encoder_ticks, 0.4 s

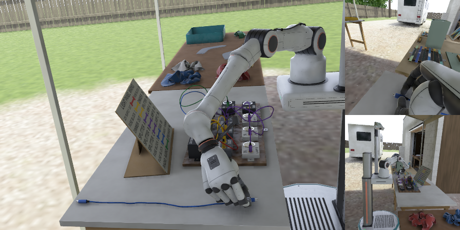R joints -53 74 48 37 67 -80, 340 702 14, -50 -2 -87, -6 100 0, 0, tips 25 53 154, 26 80 157, 9 62 90, -14 59 80, -31 59 73. Torso joints 586. Base. Camera 337 1661 687, 20 -91 -36, -98 -17 -11
1445,2889,2598,2474,2812,1135,0,25,53,154,26,80,157,9,62,90,-14,59,80,-31,59,73,586,0,0,2048

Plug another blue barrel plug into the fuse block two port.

1450,2876,2585,2452,2834,1150,0,25,57,152,27,76,155,9,63,89,-14,61,80,-30,59,72,586,0,0,2048
